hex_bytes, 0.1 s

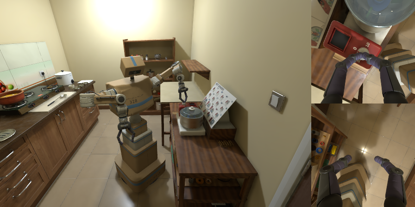R -227 680 815, 11 94 -32, -95 0 -31, 57, tips 0 -37 146, 0 37 146. L 260 614 1316, 14 96 -23, -87 1 -49, 0, tips 0 4 145, 0 -7 146. Base. Camera 822, -2 43 90, 100 4 0

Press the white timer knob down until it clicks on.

8057FB8058008008008B58008008008008008008157F87C7800800800FFF800800800800800800800800800
